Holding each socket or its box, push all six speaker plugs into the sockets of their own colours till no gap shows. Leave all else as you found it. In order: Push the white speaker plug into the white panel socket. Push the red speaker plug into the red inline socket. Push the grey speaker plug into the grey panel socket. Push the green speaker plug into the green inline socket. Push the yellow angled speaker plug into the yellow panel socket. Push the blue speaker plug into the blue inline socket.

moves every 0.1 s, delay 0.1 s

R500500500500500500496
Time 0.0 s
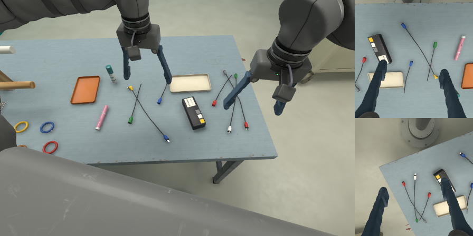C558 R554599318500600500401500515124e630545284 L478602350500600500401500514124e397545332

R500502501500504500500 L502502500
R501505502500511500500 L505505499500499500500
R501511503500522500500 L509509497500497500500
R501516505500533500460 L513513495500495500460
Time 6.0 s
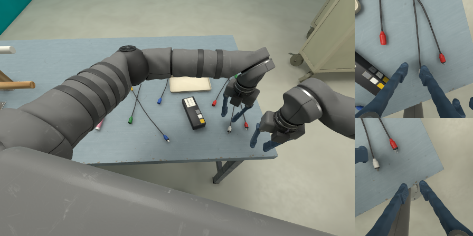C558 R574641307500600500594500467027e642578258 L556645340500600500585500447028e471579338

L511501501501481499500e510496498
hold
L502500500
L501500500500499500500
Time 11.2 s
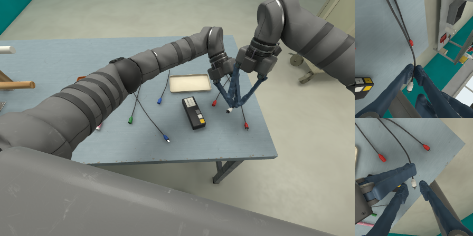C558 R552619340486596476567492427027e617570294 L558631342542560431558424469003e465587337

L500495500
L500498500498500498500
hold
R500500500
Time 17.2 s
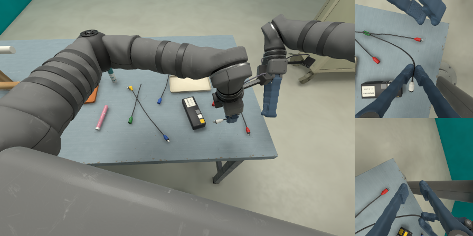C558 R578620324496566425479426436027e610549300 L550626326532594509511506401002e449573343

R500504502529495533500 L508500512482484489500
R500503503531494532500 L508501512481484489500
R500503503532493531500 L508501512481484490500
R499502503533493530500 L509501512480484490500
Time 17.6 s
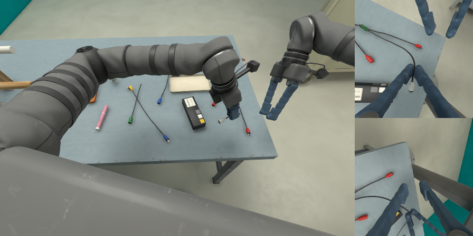C558 R578621325474580447507446416027e629556285 L552627330542591497527485405002e443582341

R499502502534493530500 L509500512479485491500
R499502502535492528500 L508500512479485491500
R499502502536492527500 L508500513478486492500
R497501503537492525500 L508500512478486492500e498527486
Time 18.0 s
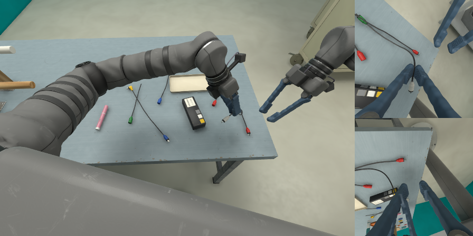C558 R578622326450583474527486405027e642564266 L555627334552584485540460417002e440592337

R497501503538492524500 L509500513478486493500e501526486
R495501503539492522500 L508500512477487494500
R495501503540492521500 L508500512477487494500
R493501503541493519500 L508500512476488495500
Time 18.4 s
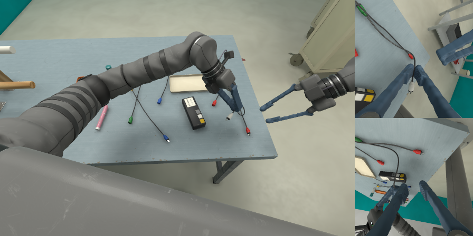C558 R576622327431572501533533412027e648570247 L558627338562574474547439437002e439600333

R492501503542494518500 L508500512477489495500
R490502503542495516500 L507499511480490496500
R489502504543496514500 L505500508484493497500
R485502505544497512500 L504499505490495498500
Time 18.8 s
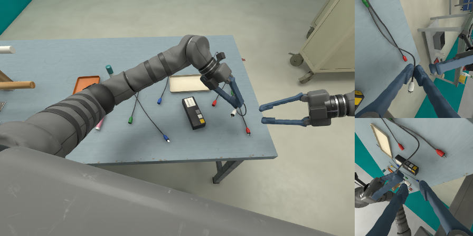C558 R574622328417551523529574440027e650576233 L560627341569563464550423461002e441605330

R480503508543498511500
R471505512535500509500 L501500501
R464507516525501506500
R467506514
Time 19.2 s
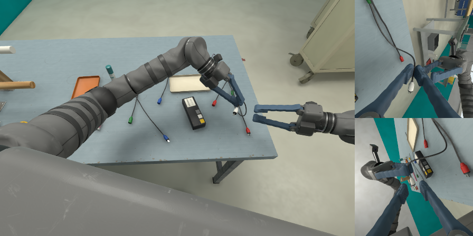C558 R568623330411526538520596481027e647585227 L561626343572558462550419470003e442606329

R476504510
R487502506502500501500
hold
hold
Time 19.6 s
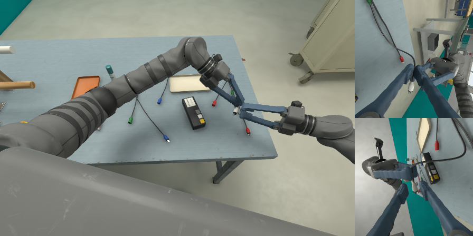C558 R559625334411518541517598492027e644593230 L561627343572558462550419470003e442606328

hold
hold
R497501501499503496494
R493502502498506493500
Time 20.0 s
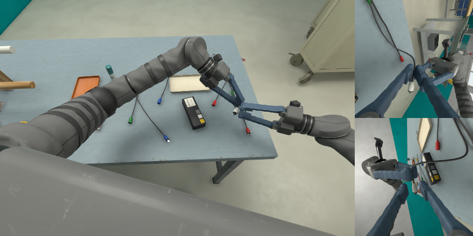C558 R559625334411518541516598492027e643593231 L561626343572558462550419470003e442606328

R488504505497507491500
R485505507497507492500
R486504507
R489503505
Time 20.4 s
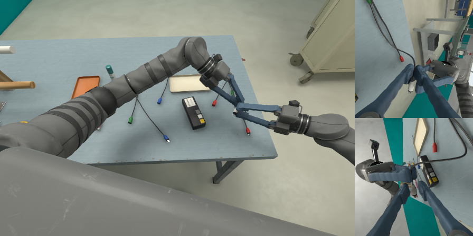C558 R555626336415526546524597489021e645590231 L561626343572559462550419470003e442606329

R494502503
hold
R499500501500500499500
R500500500
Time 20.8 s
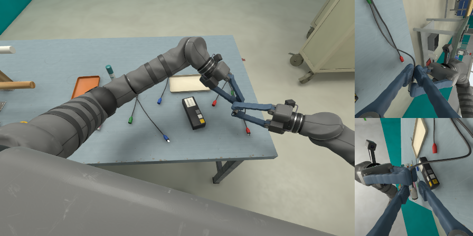C558 R553627337417528548525596487021e645590233 L561626343572559462550419470003e442606328

hold
R500501500500500500478
R500500500
hold
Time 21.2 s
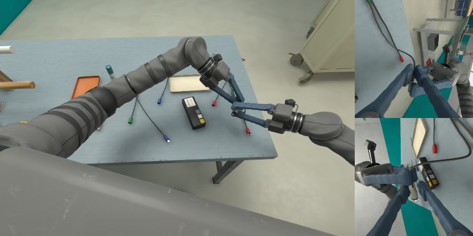C558 R553627337417529548526596487021e645590234 L561626343572558462550419470003e442606328

hold
hold
hold
hold
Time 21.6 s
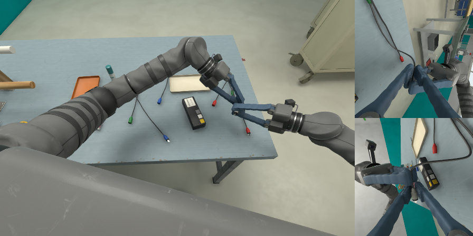C558 R553627337417529548526596487005e645590234 L561626343572558462550419470003e442606328

hold
L500500500499500500511
hold
hold
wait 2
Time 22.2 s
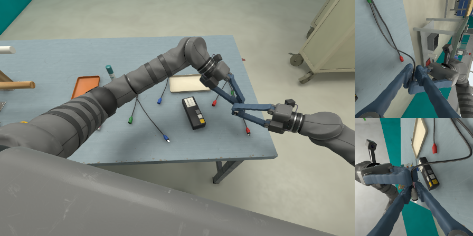C558 R553627337417529548526596487005e645590234 L561626343572558462550419470013e442606328

hold
L499499502
L498497505
L496494509
L492491512
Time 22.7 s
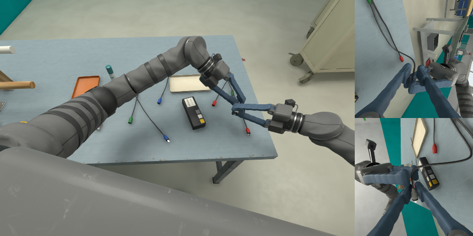C558 R553627337417529548526596487005e645590234 L561626343572558462550419470014e442606329

L487487514
L482483515
R501501502500501500500 L480485513503502500506
R503501505499502499500 L481493510509506501500
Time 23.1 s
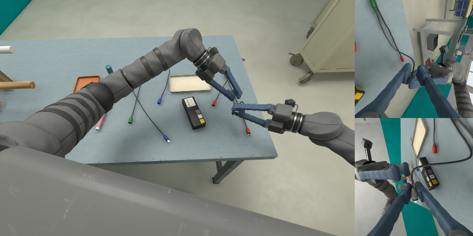C558 R553627337417529548526596487005e645590234 L556622348572558462550419470014e440603330

R506502509499504498500 L481503507517512501540
R509503514498505496500 L478510505525519502540
R511503518498507495500 L474513505531524503540
R512503520498507495500 L472514505533528504530
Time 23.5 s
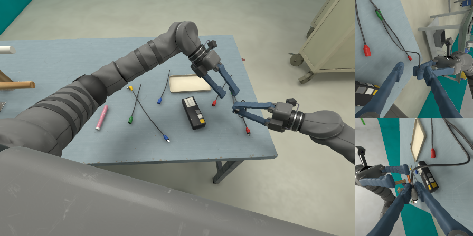C558 R556626337419531550528595485005e647588233 L551621347566566465546427449054e438597329

R511503521498508496500 L471515506533530505500
R508503522498508496500 L471515506531532505500e490474510
R504504522498507497500 L471515507530533506500
R501503523498507497500 L472515506528534506500
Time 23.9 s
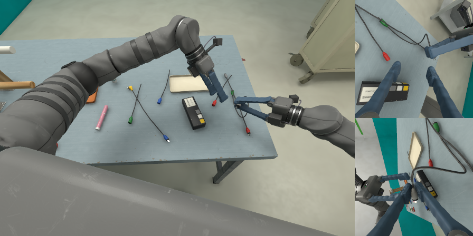C558 R558629347426536556530593480005e645586238 L541627352552581472525454415074e432590337

R499503523498506497500 L473515506527536507500
R496502523498506498500 L474514505525537507500
R494502522499505498500 L475514504523538508500
R492502521499505499500 L476513504521539508500
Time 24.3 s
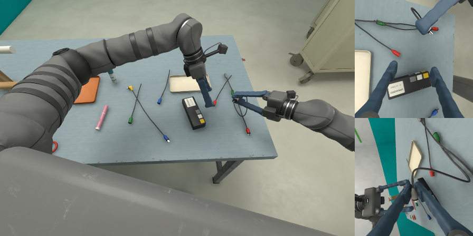C558 R557630354430539560531592476005e645584245 L532632354537591480490483402078e430582340

R491502521499504499500 L478513503519540508500
R491501521499504499500 L480513503518541509500
R490501520499503499500e493494524 L482513502516541509500
R489501520499503499500e492495523 L484512501514542509500
